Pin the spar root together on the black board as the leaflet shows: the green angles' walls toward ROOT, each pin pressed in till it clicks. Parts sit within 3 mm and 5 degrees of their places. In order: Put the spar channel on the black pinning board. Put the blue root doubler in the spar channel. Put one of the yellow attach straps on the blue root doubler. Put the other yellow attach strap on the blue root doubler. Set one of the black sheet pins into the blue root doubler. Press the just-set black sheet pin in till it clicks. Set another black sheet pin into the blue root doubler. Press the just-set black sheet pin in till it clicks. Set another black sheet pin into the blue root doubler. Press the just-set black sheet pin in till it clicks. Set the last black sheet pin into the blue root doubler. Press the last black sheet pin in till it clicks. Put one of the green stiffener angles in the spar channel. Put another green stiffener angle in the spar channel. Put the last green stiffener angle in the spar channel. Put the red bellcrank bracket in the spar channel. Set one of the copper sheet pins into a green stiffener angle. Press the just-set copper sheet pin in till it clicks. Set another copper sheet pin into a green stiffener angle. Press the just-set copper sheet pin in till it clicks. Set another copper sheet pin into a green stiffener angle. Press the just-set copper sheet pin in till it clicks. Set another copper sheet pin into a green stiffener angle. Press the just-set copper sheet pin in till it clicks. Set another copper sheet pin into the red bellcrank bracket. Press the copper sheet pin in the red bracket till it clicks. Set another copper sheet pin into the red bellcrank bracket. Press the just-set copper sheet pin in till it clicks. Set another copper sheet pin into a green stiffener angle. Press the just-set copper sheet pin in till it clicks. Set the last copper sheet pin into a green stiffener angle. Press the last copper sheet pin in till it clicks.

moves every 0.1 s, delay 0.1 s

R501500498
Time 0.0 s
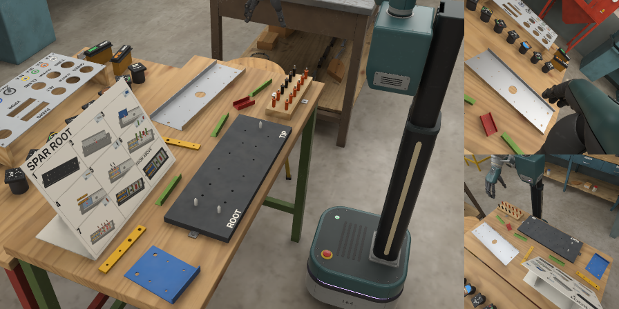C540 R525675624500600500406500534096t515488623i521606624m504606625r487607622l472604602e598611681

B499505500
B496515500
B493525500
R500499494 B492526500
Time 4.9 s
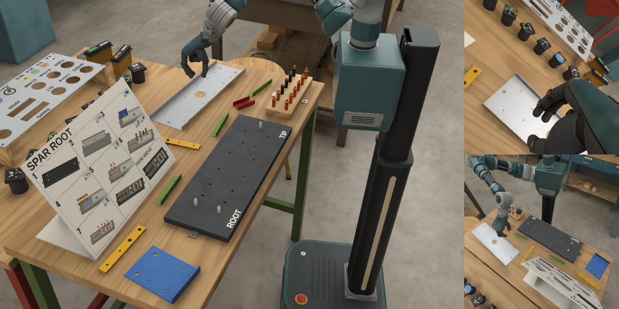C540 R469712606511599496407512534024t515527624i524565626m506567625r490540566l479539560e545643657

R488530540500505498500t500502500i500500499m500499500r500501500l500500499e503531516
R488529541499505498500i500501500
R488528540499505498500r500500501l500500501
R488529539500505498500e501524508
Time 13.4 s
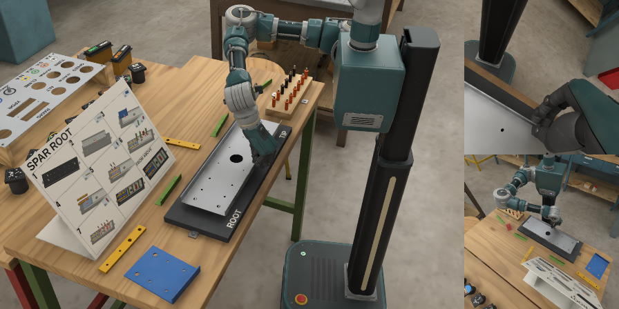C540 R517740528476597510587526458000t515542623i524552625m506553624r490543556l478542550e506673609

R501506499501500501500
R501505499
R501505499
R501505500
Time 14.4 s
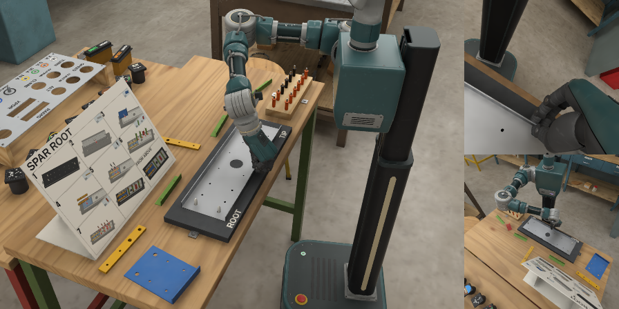C540 R517744528476596510587526459000t515542624i524552625m506553624r490543556l478542550e506675609

R501500499t501508497i499496498m500496498
Rt500499500i501501500m500501500
R500500499t501499500i501501500m501502500
Rt500499500i501502500m500502500
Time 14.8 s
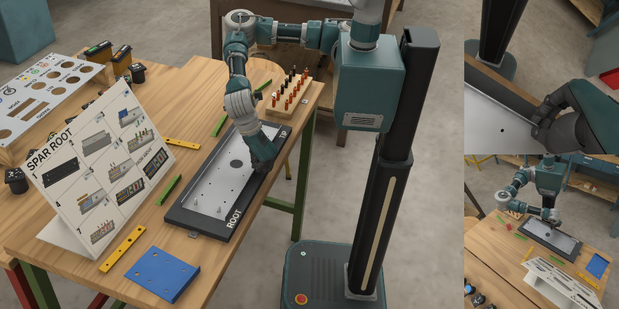C540 R517744528476597510587526459000t515539624i524554625m506555625r490543556l478542550e506675609

Rt500499500i500502500m500503500e500496500
R501497499t500495500i500506500m500506500r500499502l500499501
R501493499t500494500i500507500m500506500r501497503l501498505
R501484499i500505500r500498506l500499504
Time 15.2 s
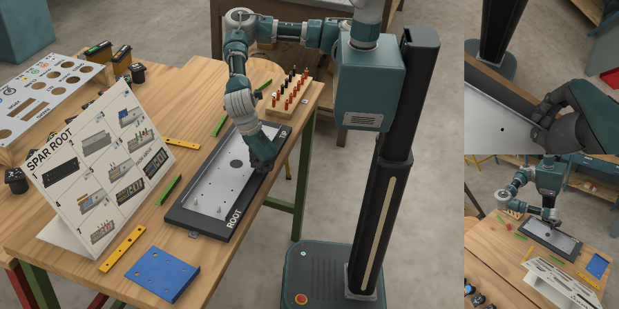C540 R516743528476596510587526459010t515535624i524559625m506560624r490542557l478541552e506674609

R501475499m500501501r500499504l501499506
R501473500
R501478499r500500502l501499504
R500487499r500500502
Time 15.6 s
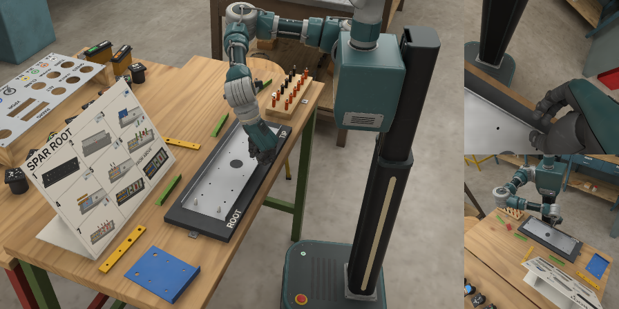C540 R516732528476596510587526459014t515533624i524561625m506561625r490540562l479539558e506669610

Rr500500502
Rr500500502
Rr500500502
Rr500500502
hold
R502500499
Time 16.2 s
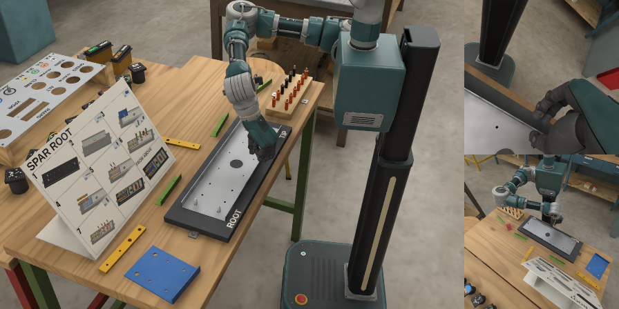C540 R516732528476596510587526459014t515533624i524561625m506561625r490540566l479539559e506668610

hold
R502500499
hold
hold
hold
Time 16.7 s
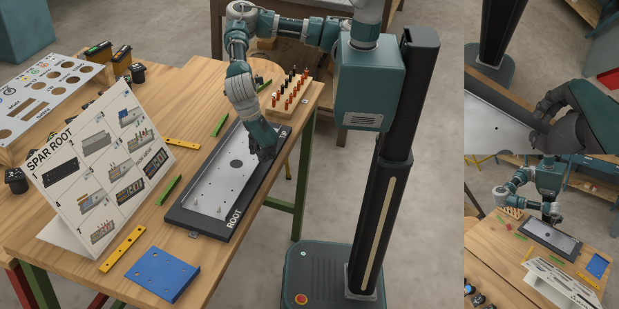C540 R517732528476596510587526459014t515533624i524561625m506561625r490540566l479539559e506668610

B501503502
B505511508
B510524517
B515537526
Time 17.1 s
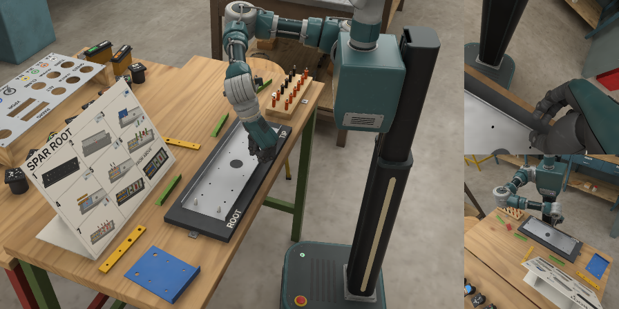C540 R514732520475596509588526461014t515533624i524561625m506561625r490540566l479539559e502669603

B518548532
B520555537
B522558539
B522557540
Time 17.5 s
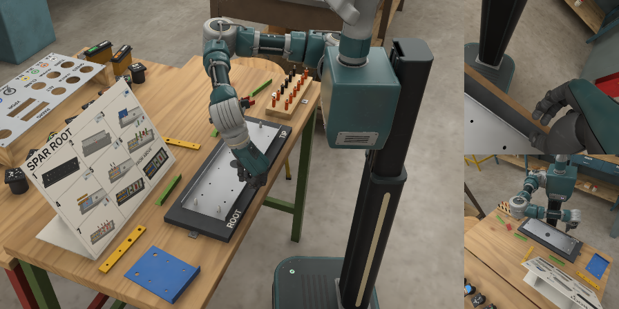C540 R506732487475596507592526472014t515533624i524561625m506561625r490540566l479539559e486669570

B520554537
B518548533
B515540527
B511529521
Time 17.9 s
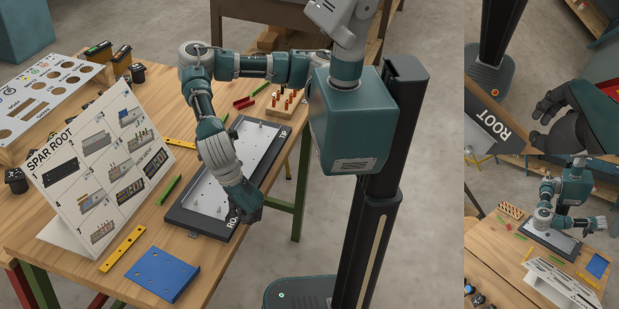C540 R503732461474596505594526480014t515533624i524561625m506561625r490540566l479539559e473668539

B506516512
hold
hold
hold
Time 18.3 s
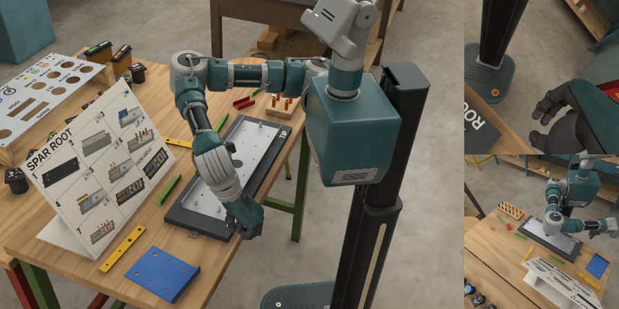C540 R503732456474596504595526482014t515533624i524561625m506561625r490540566l479539559e472668533

hold
hold
hold
hold
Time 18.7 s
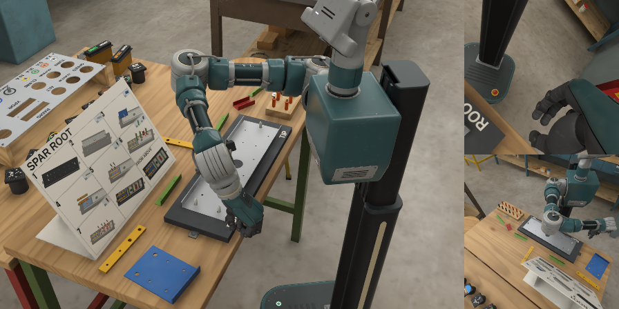C540 R502732456474596504595526482014t515533624i524561625m506561625r490540566l479539559e472668533

hold
R491503491500504498500t500497501i500502501m500503500
R480507481499507496500t500496501i500504501m500504500
R472509475499509495500t500496500i500503500
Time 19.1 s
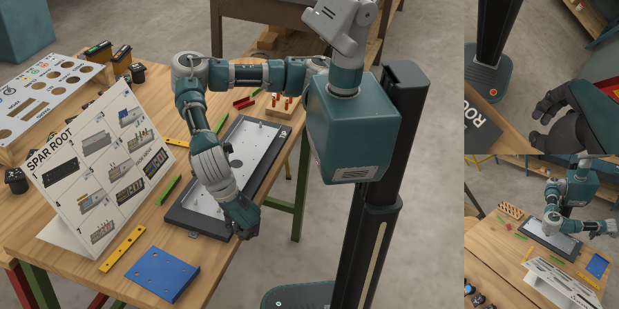C540 R498733453477597505594523477018t515531625i524563626m506564625r490540566l479539559e471671531

R469510472499511495500
R467511471498512495500e501514483
R468511471498512495500e503513481
R468510471498512496500e504520479
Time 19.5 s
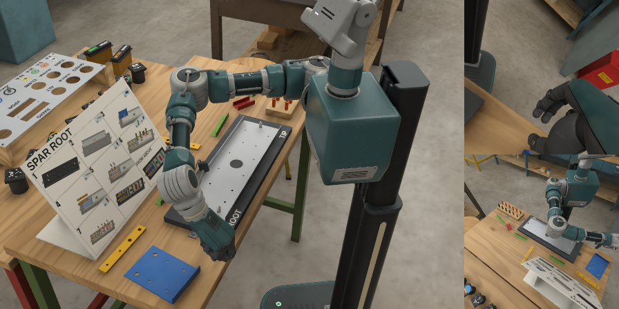C540 R484738440487599506591515460022t515528624i524565625m506565625r490540566l479539559e472678524

R469510472497511496500e506527480
R475509478498509496500
R483506485498506497500
R492503492499503499500
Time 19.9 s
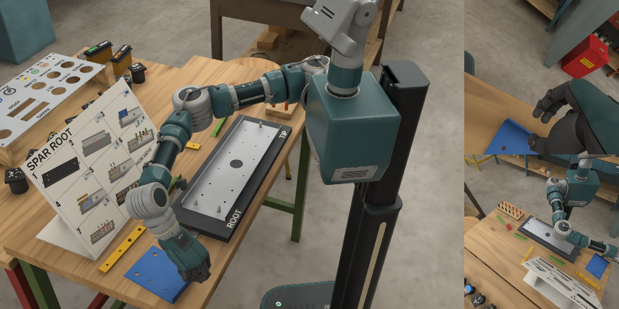C540 R473742430494600504585507448022t515528624i524565625m506565625r490540566l479539559e475686516

hold
hold
hold
hold
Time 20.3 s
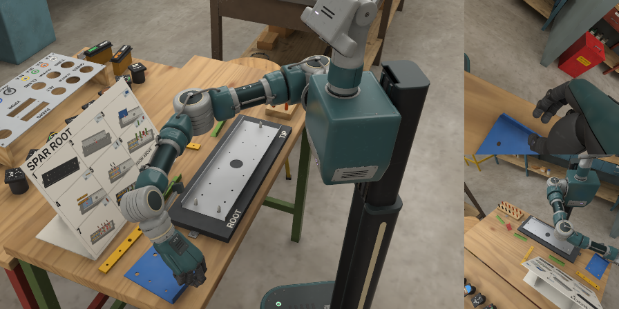C540 R472742430494600504585507447022t515528624i524565625m506565625r490540566l479539559e475686515

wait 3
R500499500
hold
R501500500
hold
R501503501500500501500t500505500i500496500m500495500
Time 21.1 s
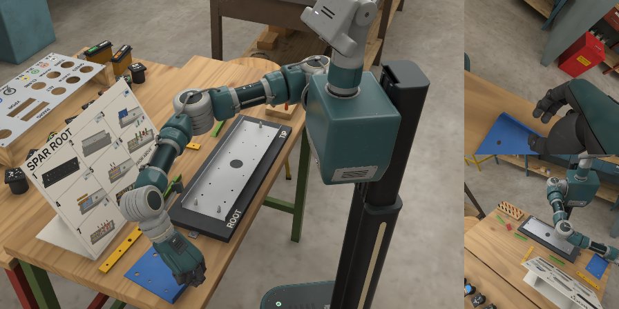C540 R472742430494600504585508447022t515528624i524565625m506565625r490540566l479539559e475686515

R499508501499501501500
R499512501i500495500m500495500
R500513501t500504500i500495500m500494500
R501511500t500504500i500495500m500495500
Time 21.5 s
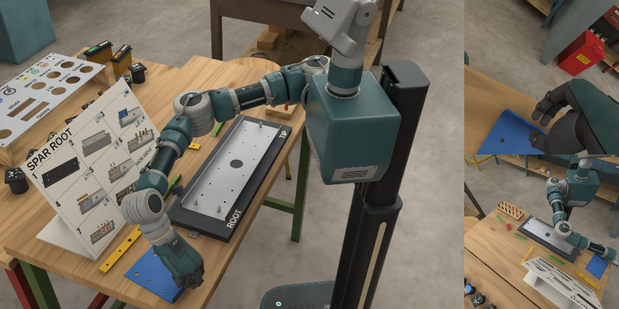C540 R471747430493600503584508447009t515534624i524559625m506558626r490540566l479539559e475689516

R501509499i500495500m500494500
R501506500t500504500i500495500m500494500
Rt500504500i500495500m500499499
Rt500504500i500495500
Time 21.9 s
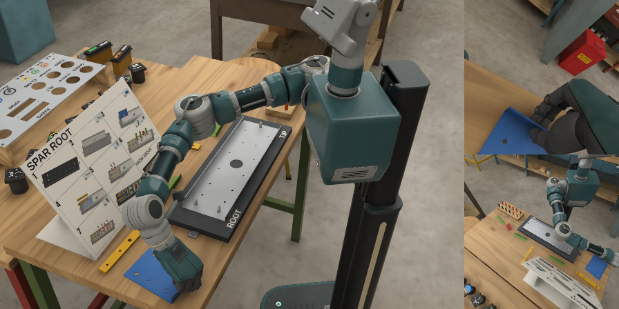C540 R471749430493600503584508447001t515537624i524554626m506553626r490540566l479539559e475691515

Rt501508497i499496498m500494497
Rt503526488i496487494m499485493r500500498l500500498
Rt506541474i494479488m498478487r500500497
R501498500t507544470i494478487m497478486l501500497
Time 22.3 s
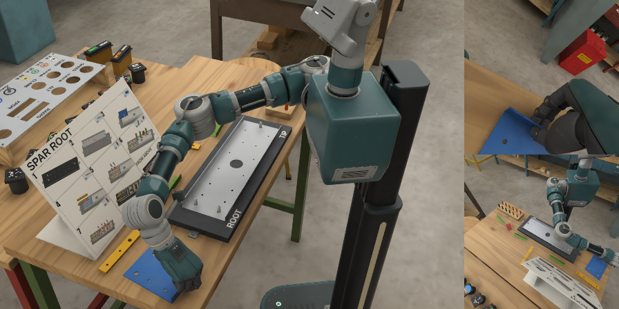C540 R471749430493600503584508447000t515540624i523552625m507552625r490540564l479539558e475691515

R502495500t507544471i495477487m497477486r500500497
R503486502500499501500r500500497l501501498
R504472505500497501500m497477485l500500498e496482505
R508465515500492500500t507544470r500500497l500500498
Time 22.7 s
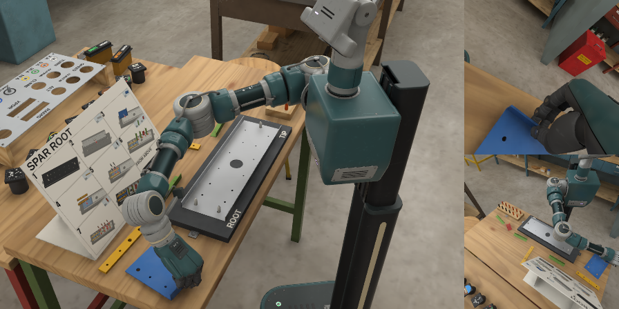C540 R471743431492600503585508448000t516540624i523552625m506551625r490540561l479540555e474687517

R516469530501484500500
R520480542501477500500r500501497l500501498
R522490549500474500500e495496532
R521496551500473500500e496497532
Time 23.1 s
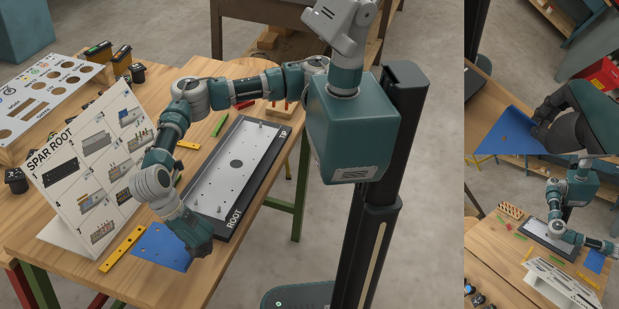C540 R479734447492600500597508476000t516540624i523552625m506551625r490541558l479540553e472682529

R520499551501473499500r500501498l500501498e498499532
R518500551501473499500e499499530
R516499551501473500500
R514499551501473500500r499502499
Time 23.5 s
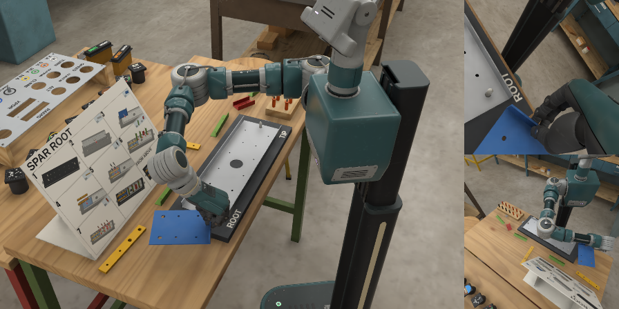C540 R487733470492600497598508516000t516540624i523552625m506551625r490542556l478541551e471682543

R513498550501473500500
R512499549501472500500e504494529
R510499548502472500500e504481528
R508499547502473500500e506472527
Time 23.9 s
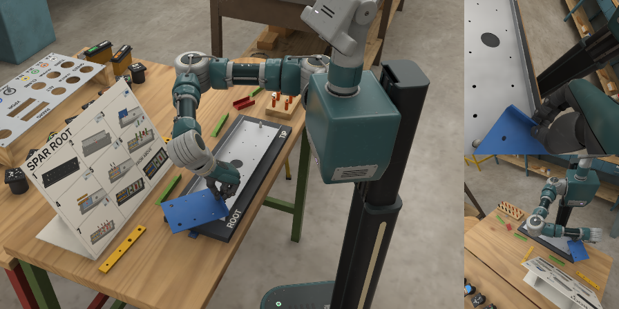C540 R492733491493600495583508555000t516540624i523552625m506551625r490543556l478541551e473678556

R506499546501473500500e508466527
R505498545501473499500e510469527
R504499543501473500500e512473527
R503505536501476500500e511482523
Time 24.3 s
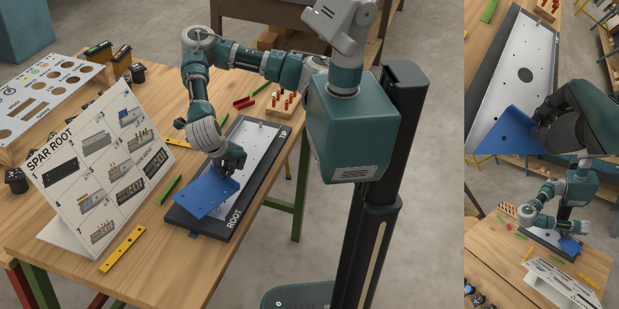C540 R494733511496600493555508583000t516540624i523552625m506551625r490543556l478541551e477665568

R502508525501483500500t506544471i495478488e507494517
R501509514501490500500e504500510
R501505505e502501505
hold
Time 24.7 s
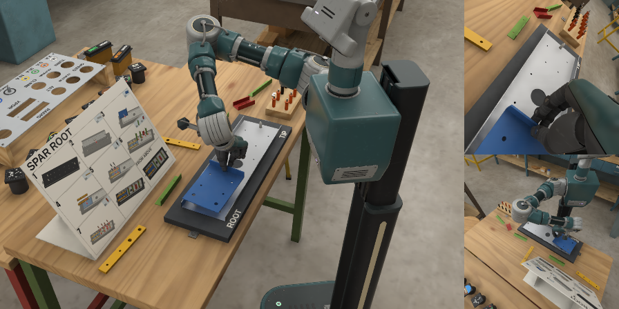C540 R494736519497600494540507591000t516540624i523552625m506551625r490543556l478541551e479664572

hold
hold
hold
hold
R501500498
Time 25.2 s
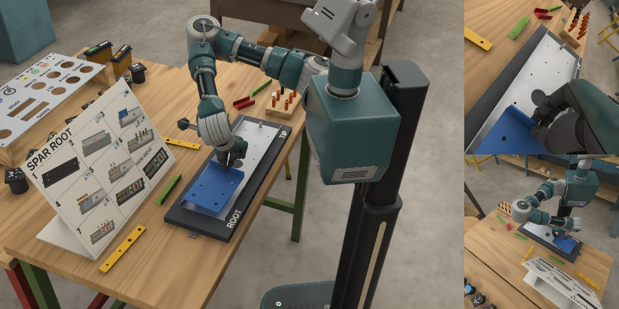C540 R494736519497600494540507591000t516540624i523552625m506551625r490543556l478541551e479664572

R501500498499500500500
hold
hold
R500502501497496500500
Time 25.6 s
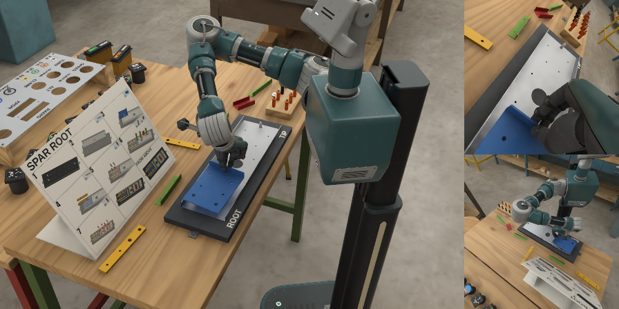C540 R494736519497600493540507591000t516540624i523552625m506551625r490543556l478541551e479664572

R500505502495493500500t505544471i495479489m497477484
R500506501496495500500
R501506499
R501506499
